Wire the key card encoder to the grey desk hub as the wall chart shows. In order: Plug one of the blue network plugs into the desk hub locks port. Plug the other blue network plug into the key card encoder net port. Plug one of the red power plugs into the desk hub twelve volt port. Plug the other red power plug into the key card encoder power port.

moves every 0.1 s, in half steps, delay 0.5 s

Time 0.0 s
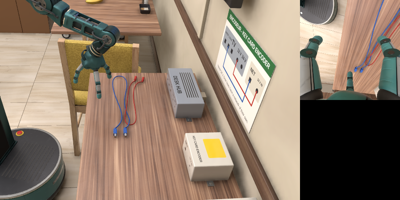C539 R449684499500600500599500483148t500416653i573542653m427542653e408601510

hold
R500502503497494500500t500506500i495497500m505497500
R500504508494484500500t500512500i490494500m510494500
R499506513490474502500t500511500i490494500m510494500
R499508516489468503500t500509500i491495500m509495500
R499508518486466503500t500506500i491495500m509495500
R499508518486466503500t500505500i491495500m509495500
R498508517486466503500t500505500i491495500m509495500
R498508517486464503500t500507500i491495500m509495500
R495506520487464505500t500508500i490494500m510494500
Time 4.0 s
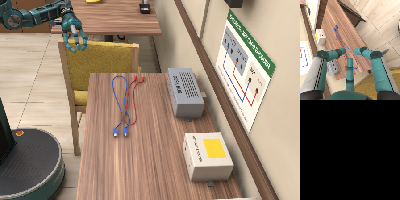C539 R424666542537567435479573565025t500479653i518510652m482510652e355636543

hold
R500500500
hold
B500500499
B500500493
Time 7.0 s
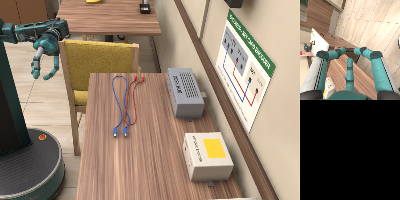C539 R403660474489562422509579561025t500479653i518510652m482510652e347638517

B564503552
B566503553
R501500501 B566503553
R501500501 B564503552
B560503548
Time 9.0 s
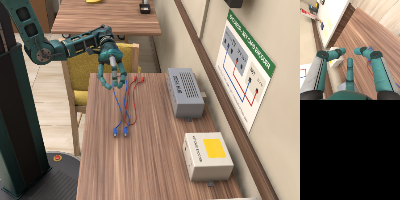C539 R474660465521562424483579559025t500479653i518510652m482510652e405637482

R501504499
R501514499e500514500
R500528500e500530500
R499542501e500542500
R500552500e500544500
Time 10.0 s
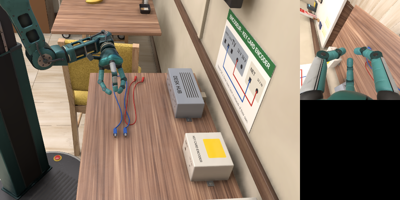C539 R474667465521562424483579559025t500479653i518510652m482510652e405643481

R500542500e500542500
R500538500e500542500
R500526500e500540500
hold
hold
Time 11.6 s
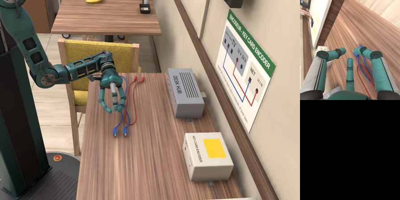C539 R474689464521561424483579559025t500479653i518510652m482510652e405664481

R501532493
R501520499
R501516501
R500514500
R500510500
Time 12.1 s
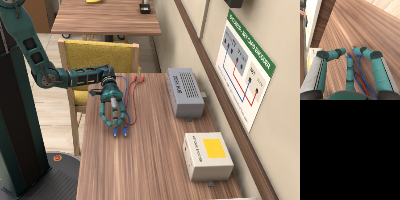C539 R475704459521561424484579559025t500479653i518510652m482510652e406663481

hold
hold
Rt500503500i499499501m501499501
Rt500505500i497498501m503498501
Rt500505500
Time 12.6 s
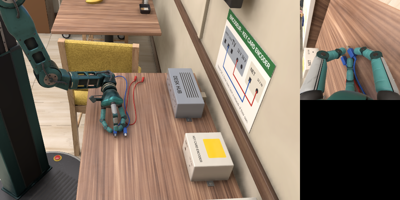C539 R475710459521561424484579559025t500479653i518510652m482510652e408663482

Rt500505500i496498500m504497500
Rt500505500i495497500m505497500
Rt500505500i499500500m501500500
Rt500505500
Rt500505500m500500499
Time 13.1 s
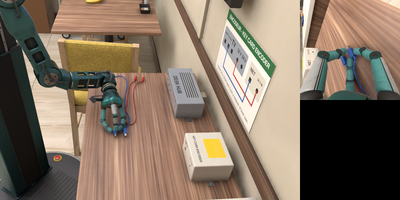C539 R475710459521561424484579559021t500481653i516509652m484509652e408663482

Rt500505499
Rt500504498i494497497m506497497
R499502499t500511493i484491491m516491491
Rt500518488i475486483m525486483
R499500499t500519487i474485481m527485481
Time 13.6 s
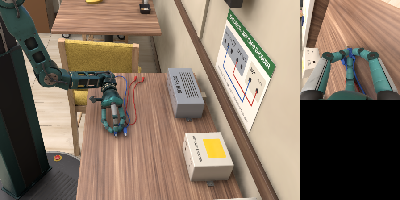C539 R475710459521561424484579559012t500489653i514508653m486508653e408663482

R499496499t500517489i474485481
R500488500t500515491
R500480500t500513492
R500476500i473485481m526485481
R500476500500502500500
R500476500
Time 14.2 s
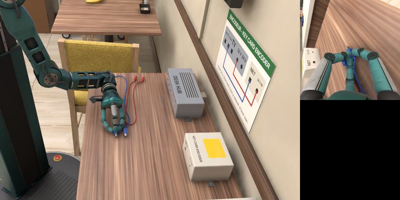C539 R475710458521561424484579559005t500495649i512507652m488507652e408663482

R500482500
R500490500
hold
Rt500512493i473485480m527486480
Ri472485480m527486480
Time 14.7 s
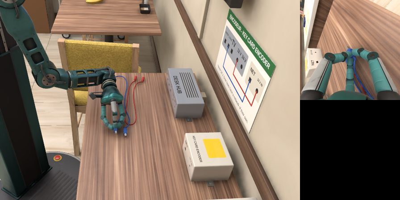C539 R475705459520562424484579560005t500496649i512507652m488507652e406663481

Ri472486480m527486480
Rt500512493i472486480m527486480
Ri472486480m528486481
Ri472486480m528486481e496510499
Rt500511494i472486480m528486480e494518497
R500498500i472486480m528487480e493524496
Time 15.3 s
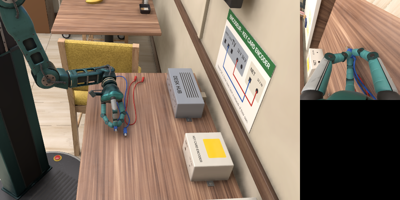C539 R475703459520561424484579559005t500496649i512507652m488507652e406663481

Ri472486480m528487480e493526496
R500498500i472486480m528487480e493530496
Ri471486479m528487479e493534496
Ri471486479m528487479e494538497
Ri471486479m528487480e494542497
Ri471486479m528487480e497544497
Ri471486479m529487480e499544499
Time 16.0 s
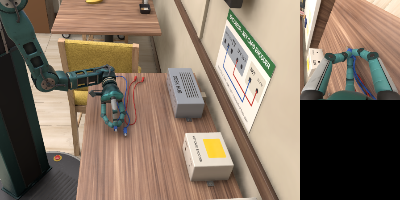C539 R475703459520562424484579560005t500496650i512507652m488507652e405668480

Ri471486479m529487479e499544499
Rt500510494i471486479m529487479e500544500
Ri471486478m529488479e501542501
R500500500i471487478m529488479e503540503
Ri471487478m529488479e503536503
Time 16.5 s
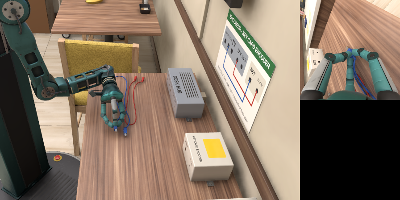C539 R475703459520562424484579560005t500496650i512507652m488507652e404678479

Rt500510495i471487479m529488479e503532503
R500500500i471487479m529488479e503528503
Ri470487479m529488479e503524503
R500502500i470487479m530488479
Ri470487478m530488478e501512501
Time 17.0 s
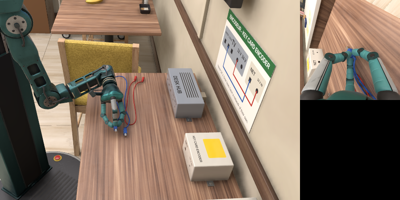C539 R475703459520562424484579560005t500496650i512507652m488507652e404690480

Ri470487478m530488479
Rt500509495i470487478m530488479
Ri470487478m530488479
Ri470487478m530488478
Ri470487478m530488478
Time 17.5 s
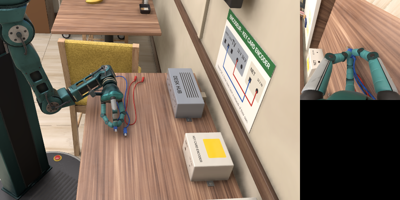C539 R475703459520562424484579559005t500496650i512507652m488507652e405696480

R500500500i470487478m530488478
R502496504504496493500i470487477m530488478
R503488508507492484500i470487477m530488478
R503482514509488476500i470487478m530488478
R505478518510486469500t500508496i470487478m530488478
R506478520512484467500i470487478m530488478
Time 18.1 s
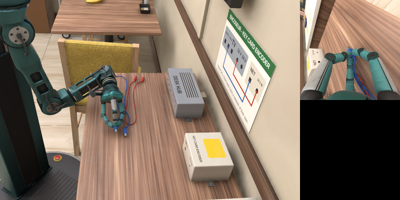C539 R475703459520561424484579559005t500496650i512507652m488507652e405697480

R506476520512484467500i470487478m530488478
R503476520513486468500i470487478m530488478
R503474520514484467500i470487478m530488478
R503474520514484467500i470487478m531488478
R503474520513484468500i470487478m531489478
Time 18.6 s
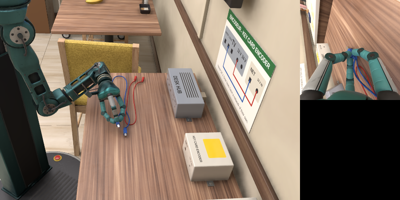C539 R476699462536561430492577563005t500496650i512507652m488507652e402698479

R503474520513484468500i470487478m531489478
R503474520513484468500t500507496i470487478m531489478
R503472520514484467500i470487478m531489478
R503472520516484468500i470487478m531489478
R501474520515482470500i470487478m531489478
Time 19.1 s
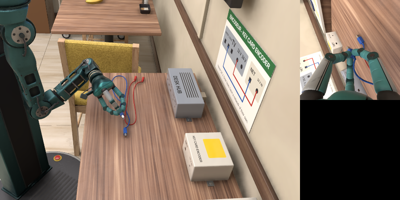C539 R478692468565553446506568573005t500496650i512507652m488507652e395699475

R501474520515482470500i470488478m531489478
R501472520515482470500i470488478m531489478
R501472520516482468500i470487478m531489478
R499472521517482470500i469487477m531489477
R499472521516482471500i469488477m531489477
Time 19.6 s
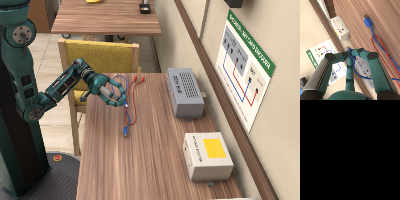C539 R480684474585537463512555583005t500495650i512507652m488507652e389699469

R499472521516482471500i469488478m531489478
R498472520517482470500i469488478m531489478
R496472521517482470500i469488478m531489478
R496472521517482470500i469488477m531489477
R496472521519482471500i469488477m531489477
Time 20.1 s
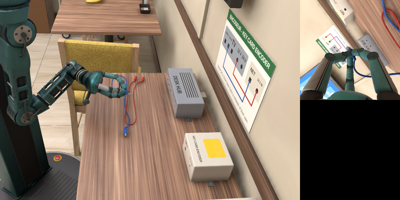C539 R480676480597515482511539592005t500495650i512507652m488507652e383698463

R495472520517482473500i469488477m531489477
R495472520517480473500i469488477m531489477
R496472521517480473500i469488477m531489477
R495470520519480471500t500507497i469488477m531489477
R495470520520480472500i469488477m531489477
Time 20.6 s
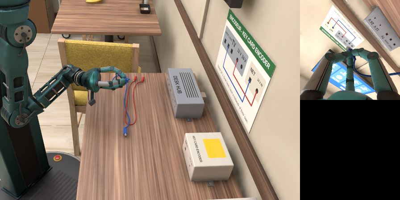C539 R479668486599489499503521598005t500495650i512507652m488507652e379697459

R495472520519480474500i469488477m531489477
R495474520519482474500i469488477m531489477
R495474520519480474500i469488477m531489477
R495472520519480474500i469488477m531490477
R495472517520480472500i469488477m531490477
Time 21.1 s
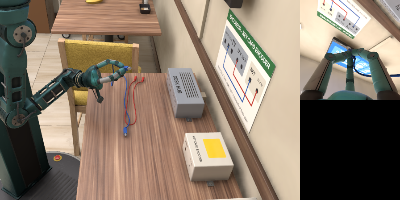C539 R478659492592464512489506599005t500495650i512507652m488507652e377696458

R495474517520480475500i469488477m531490477
R496474519520478475500i469488477m531490477
R496474519520478475500i469488477m531490477
R496476516520478475500i469488477m532490478
R496476516522478477500t500506497i469488477m532490478
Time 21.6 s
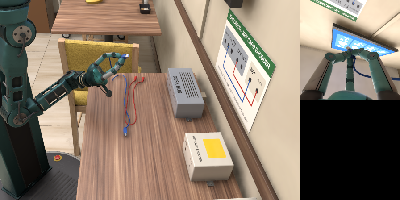C539 R476651497578440519471493596005t500495651i512507652m488507652e378697460

R499476516521478478500i469488477m532490478
R499476516521478478500i469488477m532490477
R499486510515484484500i469488477m532490477
Ri469488477m532490477
R500498500501498499500i469488477m532490477
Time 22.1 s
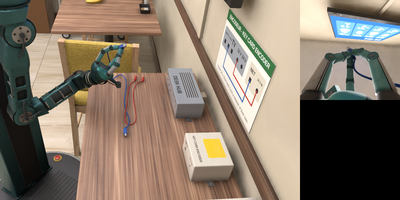C539 R475644502558421519451484586005t500495651i512507652m488507652e382698464

Ri469488477m532490477
Ri469488477m532490477
R499498501501498499500i469488477m532490477
R500490506511490491500i469488477m532490477
R500484511519480482500i468488477m532490477
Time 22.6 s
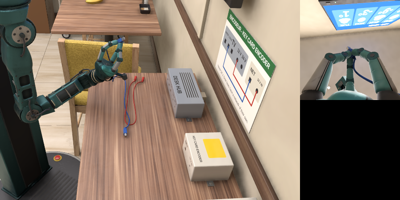C539 R474640504544412515438482576005t500495651i512507652m488507652e387699468

R503484514523476481500i468488477m532490477
R505486513523476481500i468488476m532490477
R505486513525476482500i468488476m532490477
R503488511525476485500i468488476m532490477
R505490510525476485500i468488476m532490477
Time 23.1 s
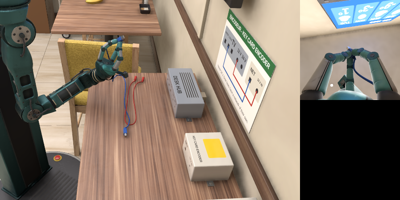C539 R474638505539409512433481571005t500495651i512507652m488507652e388699469

R507494510525476485500i468488476m532490477
R509496511526476486500i468488476m532490477
R509500511527476489500i468488476m532490477
R510504510528476491500i468488476m532490477
R513506509528476493500i468488476m532490477
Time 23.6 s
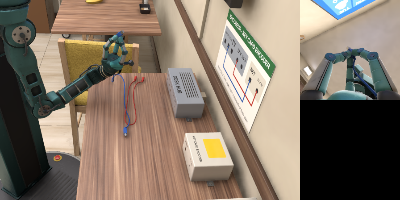C539 R474634508523403497416479550005t500495651i512507652m488507652e396699476

R513508509528476493500i468488476m532490477
R513512509530476495500i468488476m532490477
R515516511530476498500i468488476m532490477
R516520512528476499500i468488476m532490477
R519524512530476500500i468488476m532490477
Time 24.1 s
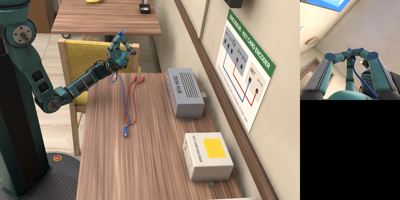C539 R477635510514404477405480525005t500495651i512507652m488507652e403697483

R519526512530476500500i468488476m532490477
R520530513530476503500i468488476m532490478
R522532515530476506500i468488476m532490478
R523534513530476506500i468488476m532490478
R525538515530478509500i468488476m532490477
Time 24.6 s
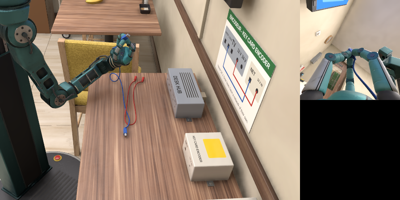C539 R481639512519413455402480498005t500495651i512507652m488507652e408696489

R526542516529478510500i468488476m532490477
R527544517530478512500i468488476m532490478
R529548519529478513500i468488476m532490478
R529550519529478516500i468488476m532490478
R529552519527478517500i468488476m532490478
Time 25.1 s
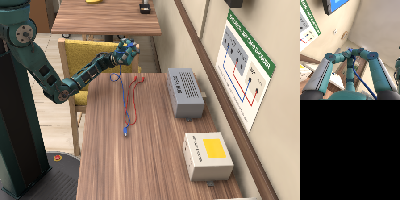C539 R487648515534429439406481471005t500495651i512507652m488507652e410694494

R529554522527478517500i468488476m532490478
R530558523526480519500i468488476m532490478
R533558523525480520500i468488476m532490478
R533560523526480522500i468488476m532490478
R533562523526480522500i468488476m532490478
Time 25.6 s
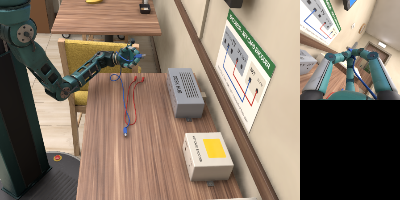C539 R495661520554452431417481448005t500495651i512507652m488507652e410693498

R533564523525480523500i468488476m532491478
R532566524525478523500i468488476m532491478
R532568524525478523500i468488476m532491478
R533566523523480522500i468488476m532491478
R535560522520484519500i468488476m532491478
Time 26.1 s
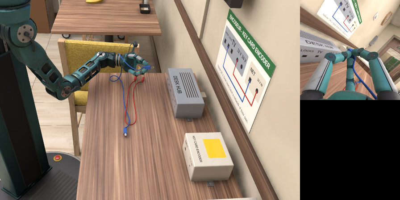C539 R504678526573480434431482430005t500495651i512507652m488507652e411692499

R536550517516488515500i468488476m532491478
R531532510509492508500i468488476m532491478
R526516505i468488476m532491478
R516506504i468488476m532491478
R507502501i468488476m532491478
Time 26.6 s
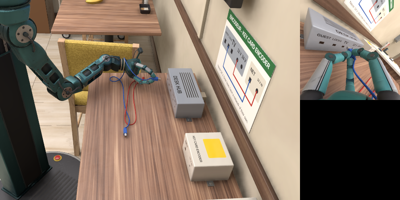C539 R513696533585508447449487415005t500495651i512507652m488507652e413692498

Ri468488476m532491478
Ri468488476m532491478
Ri468488476m532491478
Ri468488476m532491478
R501500499i468488476m532491478
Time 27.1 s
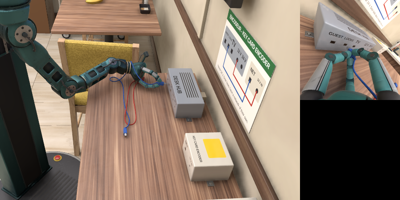C539 R520703535586516452453489412005t500495651i512507652m488507652e417690499

R504502498501496501500i468488476m532491478
R508502500503492503500i468488476m532491478
R511502497504488501500i468488476m532491478
R513502498503488500500i468488476m532491478
R510502498i468488476m532491478
R507500501i468488476m532491478
R506498503i468488476m532491478
R507498501i468488476m532491478
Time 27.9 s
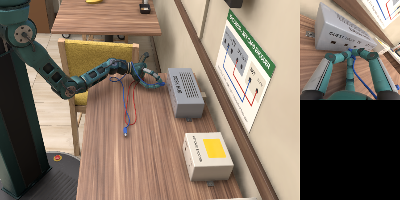C539 R521703535587517454456489411005t500495651i512507652m488507652e417691498

R507500501i468488476m532491478
R506500500i468488476m532491478
R508500500t501506497i468488476m532491478
R508500500t501506497i468488476m532491478
R506500500i468488476m532491478
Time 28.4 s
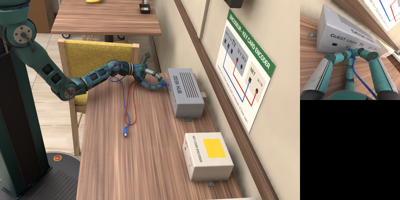C539 R523703535590517459460490409005t500495651i512507652m488507652e417691497

R501500499i468488476m532491478
Ri468488476m532491478
Ri468488476m532491478
Ri468488476m532491478
Ri468488476m532491478
